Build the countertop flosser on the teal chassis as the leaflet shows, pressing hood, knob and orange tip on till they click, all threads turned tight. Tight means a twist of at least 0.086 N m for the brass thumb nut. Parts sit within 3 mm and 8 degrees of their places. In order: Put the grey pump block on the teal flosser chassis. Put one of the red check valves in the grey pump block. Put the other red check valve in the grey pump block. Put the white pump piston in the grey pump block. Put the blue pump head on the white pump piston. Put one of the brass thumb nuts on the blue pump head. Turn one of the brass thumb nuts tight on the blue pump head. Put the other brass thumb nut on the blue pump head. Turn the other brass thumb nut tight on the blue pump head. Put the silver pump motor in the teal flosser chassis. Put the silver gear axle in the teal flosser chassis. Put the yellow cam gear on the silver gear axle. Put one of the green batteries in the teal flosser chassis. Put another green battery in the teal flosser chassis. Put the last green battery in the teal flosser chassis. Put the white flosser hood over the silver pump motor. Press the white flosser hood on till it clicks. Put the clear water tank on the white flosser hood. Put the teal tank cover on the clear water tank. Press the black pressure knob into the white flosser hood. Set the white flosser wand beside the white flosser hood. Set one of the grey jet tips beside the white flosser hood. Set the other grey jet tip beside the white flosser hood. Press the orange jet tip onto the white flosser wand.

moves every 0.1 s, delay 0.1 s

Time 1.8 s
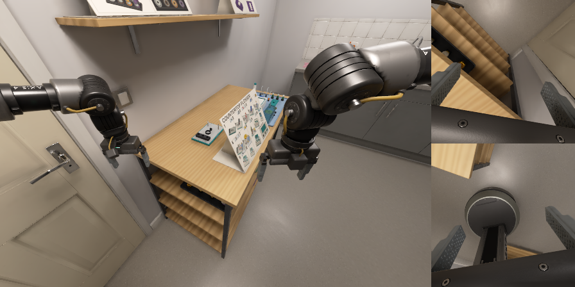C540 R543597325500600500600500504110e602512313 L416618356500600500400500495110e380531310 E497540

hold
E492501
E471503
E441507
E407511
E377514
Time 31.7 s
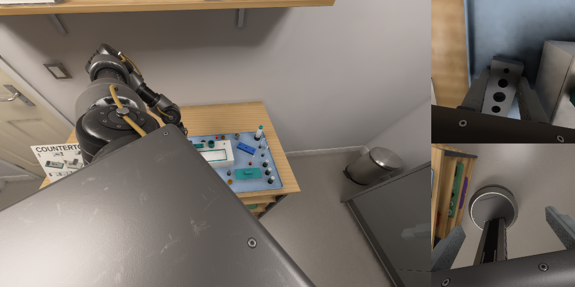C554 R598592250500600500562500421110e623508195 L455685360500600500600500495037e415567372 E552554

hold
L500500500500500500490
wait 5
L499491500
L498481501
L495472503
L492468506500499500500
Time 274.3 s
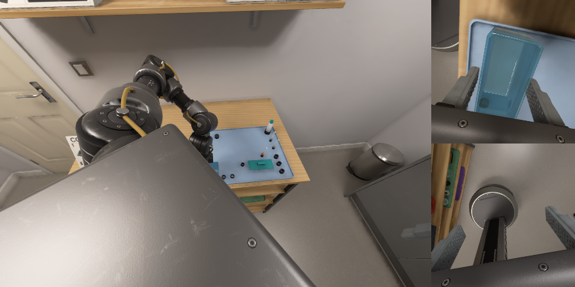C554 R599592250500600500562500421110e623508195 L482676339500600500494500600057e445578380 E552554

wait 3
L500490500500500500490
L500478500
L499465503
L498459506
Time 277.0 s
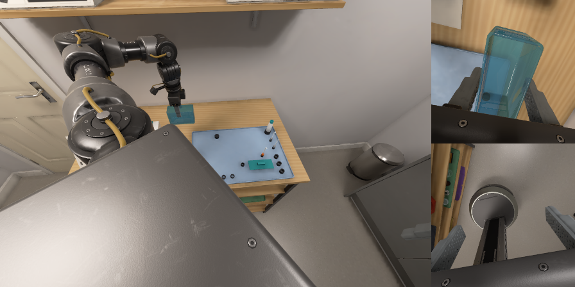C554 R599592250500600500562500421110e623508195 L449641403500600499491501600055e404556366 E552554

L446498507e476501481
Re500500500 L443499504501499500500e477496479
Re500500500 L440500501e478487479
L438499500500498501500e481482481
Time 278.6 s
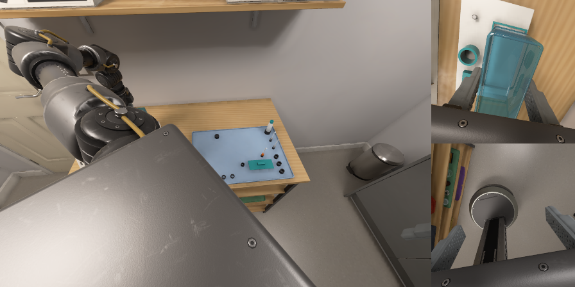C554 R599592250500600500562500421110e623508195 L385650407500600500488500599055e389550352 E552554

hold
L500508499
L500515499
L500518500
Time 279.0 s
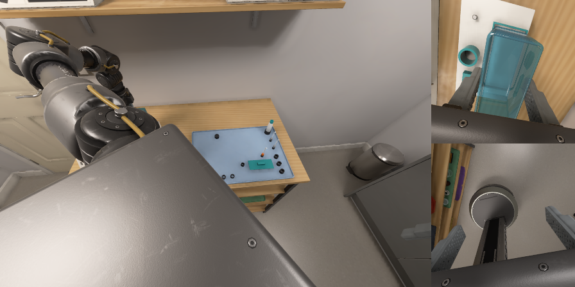C554 R599592250500600500562500421110e623508195 L385651407500600500488500599055e390550353 E552554

L500514500
L500511500
L501508499
hold
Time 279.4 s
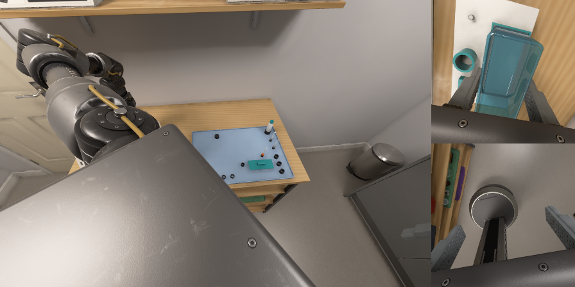C554 R599592250500600500562500421110e623508195 L385657407500600500488500599055e391552354 E552554

L500501499
hold
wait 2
L500501500500500500512
hold
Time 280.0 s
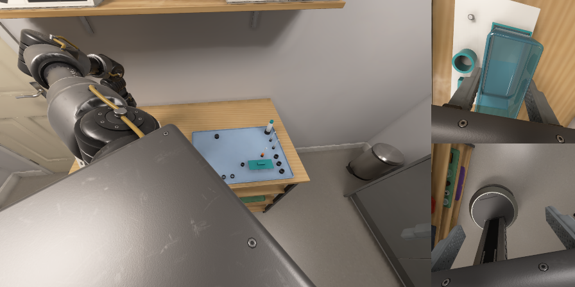C554 R599592250500600500562500421110e623508195 L385658407500600500488500599055e392552355 E552554

hold
hold
L500493500
L500483500
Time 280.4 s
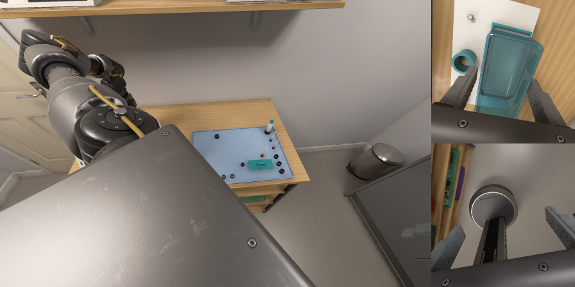C554 R599592250500600500562500421110e623508195 L385658407500600500488500599067e392552355 E552554

L500470499
L502461499
L508462497500500500460
L519473494500500500460e491493489
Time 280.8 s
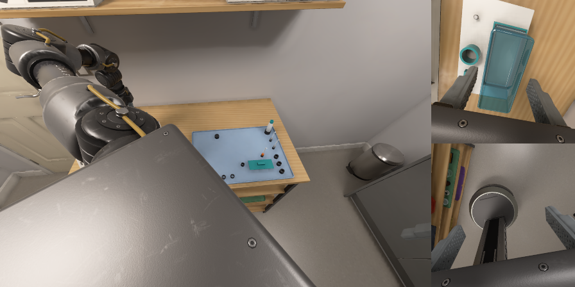C554 R599592250500600500562500421110e623508195 L386646407500600500488500599067e389549352 E552554

L533488490499500500460
L547501486499500500471
L555509484
L560512482500501500500
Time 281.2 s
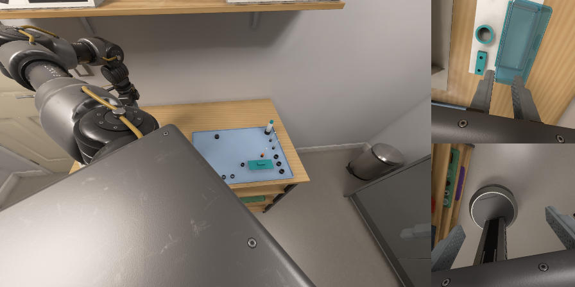C554 R599593250500600500562500421110e623509195 L399643403500600500488500599024e387547349 E552554

L560512481
L559512481
L559512481
L559512482
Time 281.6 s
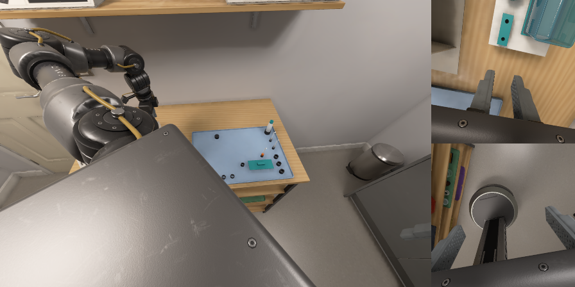C554 R599593250500600500562500421110e623509195 L421648396499600500489499599024e389549352 E552554

L559512482499501499500
L559512482
L559512482
L560512481500501500500
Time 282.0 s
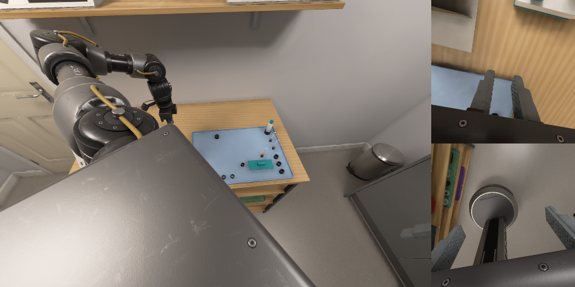C554 R599593250500600500562500421110e623509195 L443652389500600500490500599024e397553360 E552554

L558512481
L559513481
L559513482
L559512482
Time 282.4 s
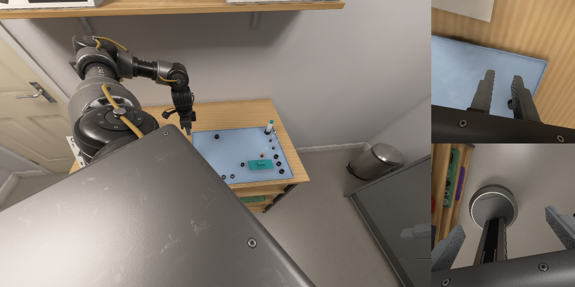C554 R599593250500600500562500421110e623509195 L466657382500600500491500600024e411559370 E552554

L558512482500501500500e553517522
L559512481e557515520
L560512482
L560512482
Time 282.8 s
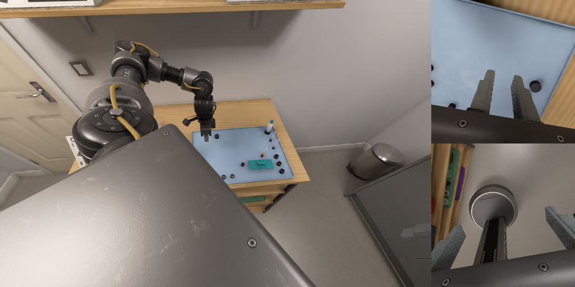C554 R599592250500600500562500421110e623508195 L488661375500600500491500600024e431566378 E552554

L559512481500501500500
L558512482
L559512481
L559512481e563510497
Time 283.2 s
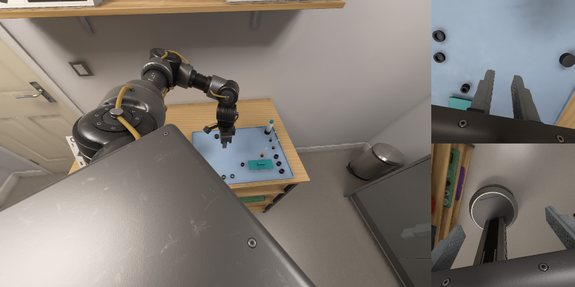C554 R599592250500600500562500421110e623508195 L510666368499600500492500600024e454573382 E552554

L559512481e564504494
L560511482500501499500e563503490
L559512482
L558512482
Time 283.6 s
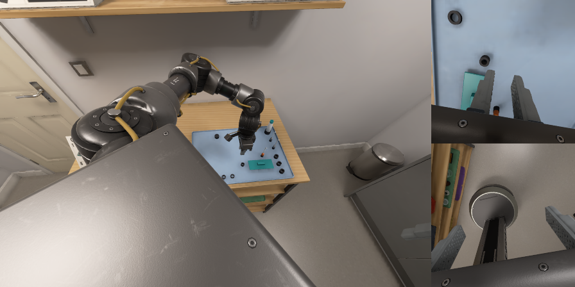C554 R598592250500600500562500421110e623508195 L532671361500600500493500600024e478576380 E552554

L555514482
L552515484
L540517487
L524518492
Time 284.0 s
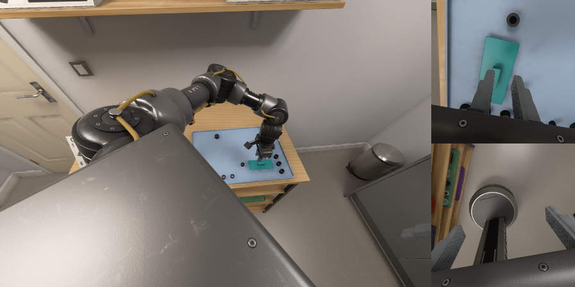C554 R598592250500600500562500421110e623508195 L553676354500600499493501600024e499581371 E552554

L509515497
hold
hold
hold
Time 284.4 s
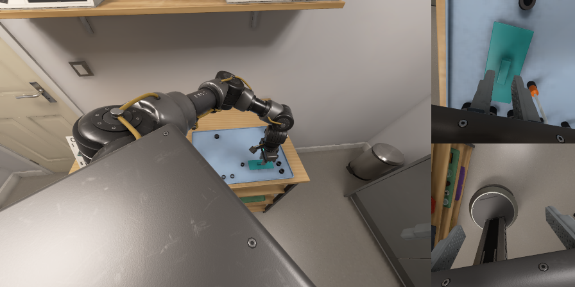C554 R599592250500600500562500421110e623508195 L557681353500600500493500600024e505584367 E552554

hold
hold
hold
L501508500
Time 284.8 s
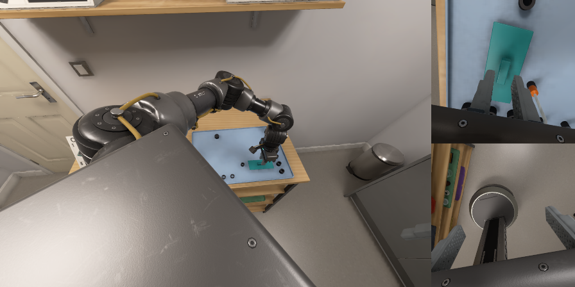C554 R598592250500600500562500421110e623508195 L557681353500600500493500600024e504584367 E552554

L501516500500499500500
L500521500
L500517500
L500510500
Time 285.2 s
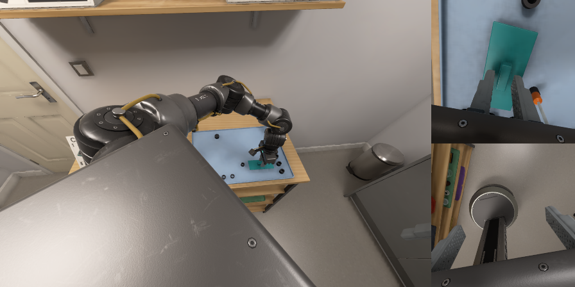C554 R599592250500600500562500421110e623508195 L557686353500600500492500600024e505587365 E552554

hold
hold
L500500500500500500484
hold
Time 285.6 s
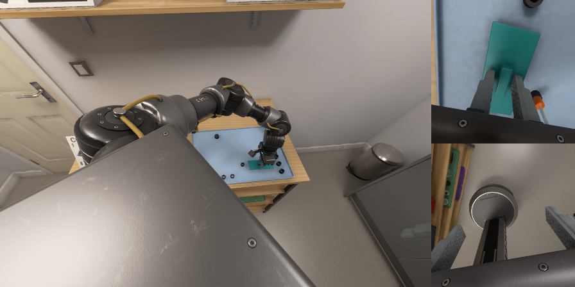C554 R599592250500600500562500421110e623508195 L557688353500600500492500600024e506589365 E552554

hold
hold
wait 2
L500489500
L500475500e499483508
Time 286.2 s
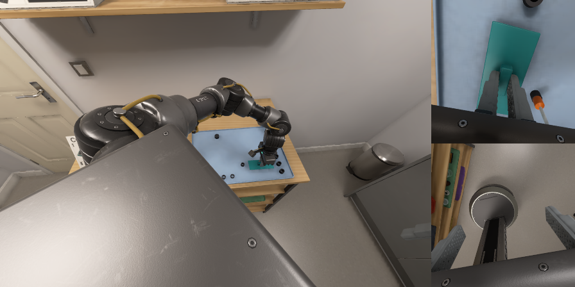C554 R599592250500600500562500421110e623508195 L557688353500600500492500600013e506589364 E552554

L500456500e497471513
L499445500e498465514
L498443501e497459514
L495449502e496456513
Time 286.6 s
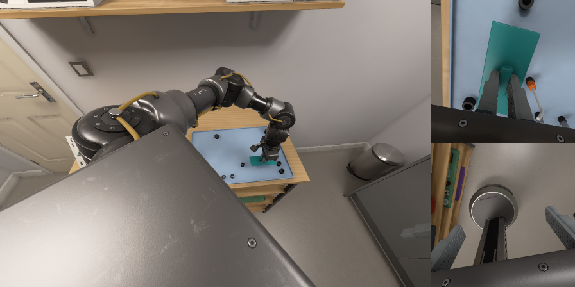C554 R598592250500600500562500421110e623508195 L557675353500600500492500600013e504580368 E552554

L483462505e489459514
L469473509
L453484515
L443490518500499500500
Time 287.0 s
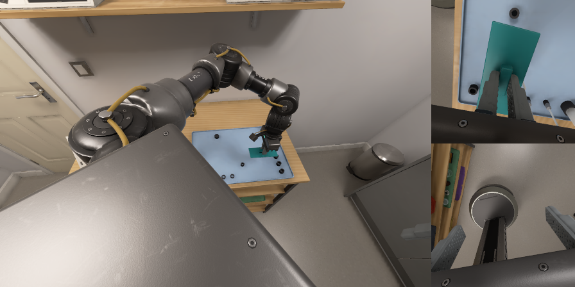C554 R598592250500600500562500421110e623508195 L552659355500600500492500600013e499565375 E552554

L438493520
L438494519
L438494519
L439494518e438492507
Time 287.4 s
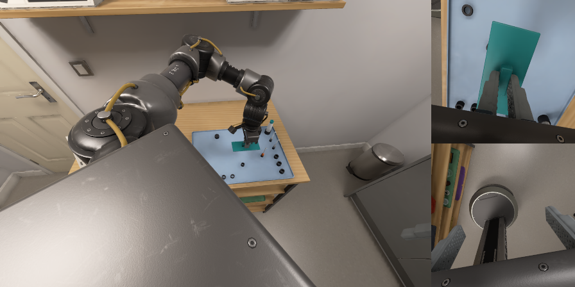C554 R599592250500600500562500421110e623508195 L530656362501600500491500600013e478563381 E552554

L439494519e437490503
L439494519500499501500
L439494519
L438494519
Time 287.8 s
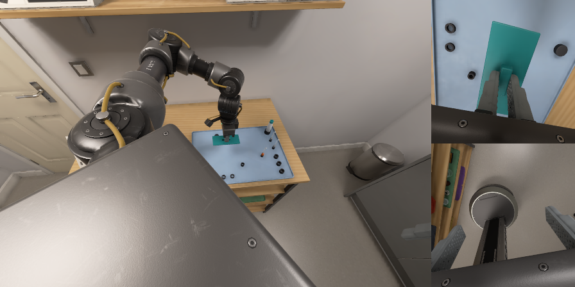C554 R598592250500600500562500421110e623508195 L507653369500600500491500600013e453560383 E552554

L438494519
L439494518
L439494519
L439494519500499500500
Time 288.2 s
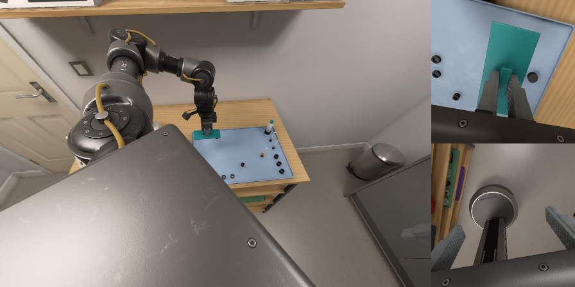C554 R599592250500600500562500421110e623508195 L483651376500600500491500600013e428558378 E552554

L438494520
L438494519
L439494519
L438494519
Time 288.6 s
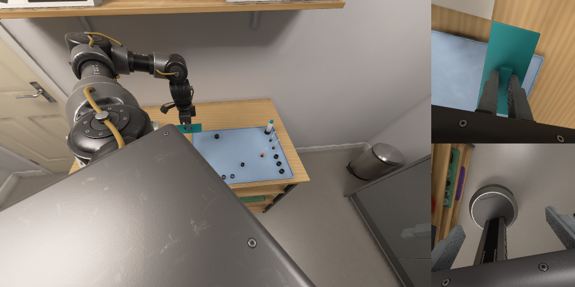C554 R599592250500600500562500421110e623508195 L460649384500600500490500599013e407557368 E552554

L438494519
L438494519
L440493519
L439494519500499501500
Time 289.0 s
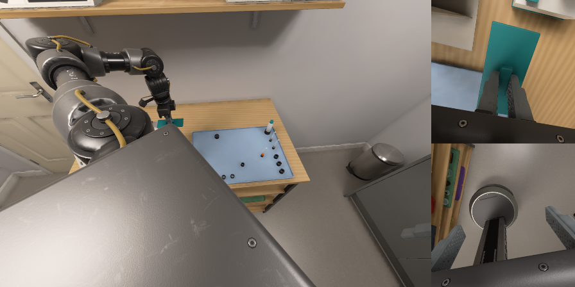C554 R599592250500600500562500421110e623508195 L437647391500600500490500599013e393555356 E552554

L439494519e486486484
L438494519e491484489
L438493519e494487492
L440494519501499500500
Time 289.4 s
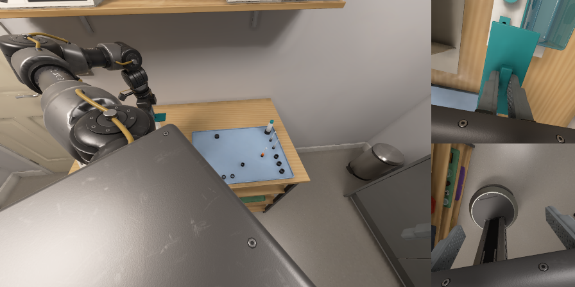C554 R599592250500600500562500421110e623508195 L414644398500600499489501599013e387551350 E552554

L443497518
L449501516
L465507511
L482512506
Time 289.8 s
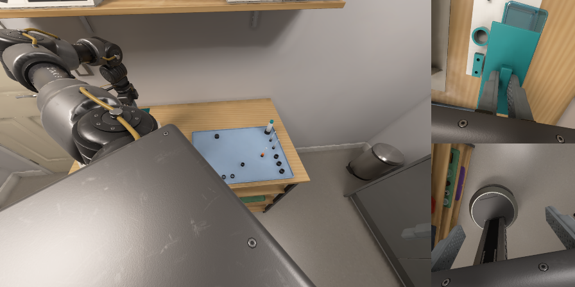C554 R599592250500600500562500421110e623508195 L392643405501600500488500599013e387549350 E552554

L495510502
hold
hold
L500499499
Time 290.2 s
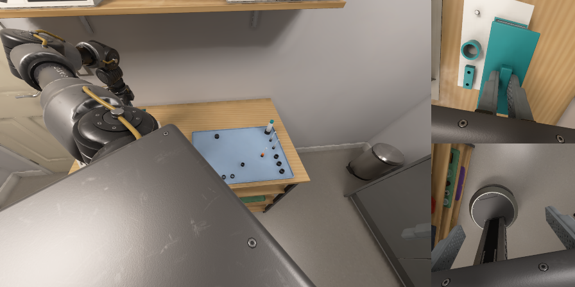C554 R599592250500600500562500421110e623508195 L387646407500600500488500599013e389550351 E552554

hold
L499500500498500501500
L499500499495500502500
L500502498494500502500
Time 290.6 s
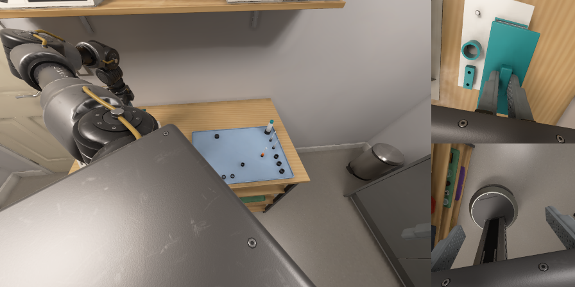C554 R599592250500600500562500421110e623508195 L387646407500600500488500599013e389550352 E552554

L500505499
L501506500498500501500
L502504502
L502501503501500500500
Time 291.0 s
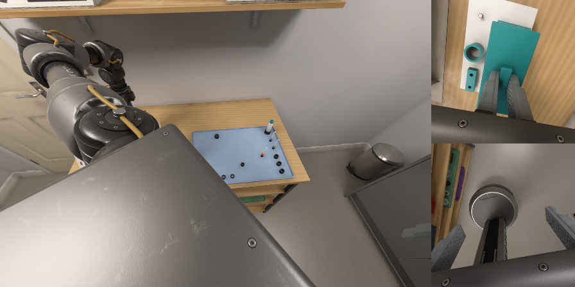C554 R598592250500600500562500421110e623508195 L387648407498600494488506599013e392551355 E552554

L501501502503500499500
L501502500504500499500
L500502499505500498500
L500502499504500498500
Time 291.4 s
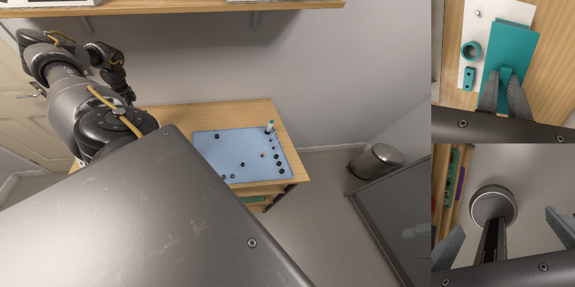C554 R599592250500600500562500421110e623508195 L388649407498600496488503599013e392551355 E552554

L499503498
L499503498
L500503499
hold
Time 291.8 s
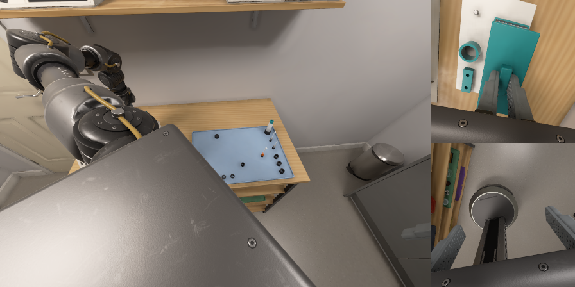C554 R599592250500600500562500421110e623508195 L387650407500600500488500599013e390551353 E552554

hold
hold
L500500500500500500511
hold
hold
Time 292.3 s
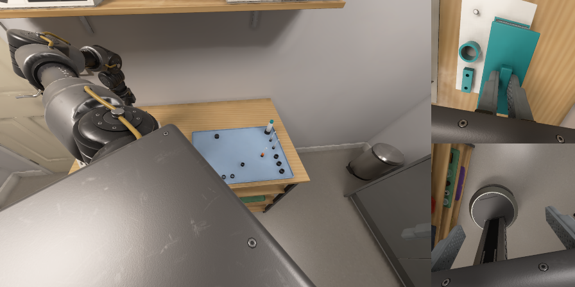C554 R599592250500600500562500421110e623508195 L387650407500600500488500599013e390551353 E552554

hold
L500498499
L500490499
L501480499
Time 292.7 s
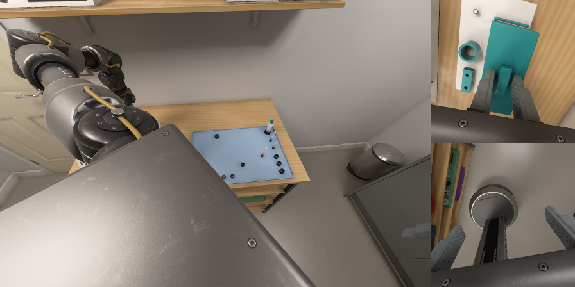C554 R599592250500600500562500421110e623508195 L387650407500600500488500599024e390551353 E552554

L506474500
L514474499500502500500
L526483499500504500500
L537493499500506500515e500504501
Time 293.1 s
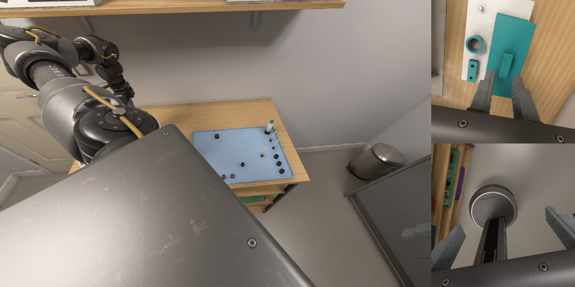C554 R599592250500600500562500421110e623508195 L391641407500600500490500599024e388548350 E552554

L548506498500508500500e506508507
L556514498500511500500
L559521497499513500500
L560522497500513500500
